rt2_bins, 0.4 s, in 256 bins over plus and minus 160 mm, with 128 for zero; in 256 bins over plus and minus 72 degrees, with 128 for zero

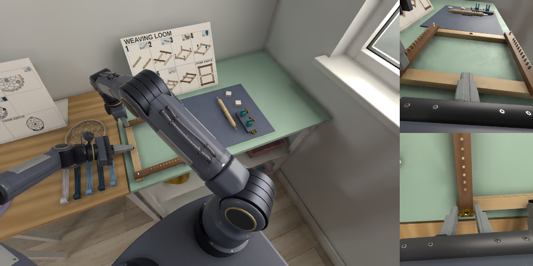R 634 -61 48, 0 0 -100, -98 21 0, 29. L 508 -21 31, -16 -90 -41, -98 18 0, 0. Base. Head -35 56. Camera 29 -40 703, 46 -32 -83, -57 -82 0

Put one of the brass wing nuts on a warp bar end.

0 128 128 129 127 128 127 152 128 128 128 128 128 128 255 128 128 128 128 128
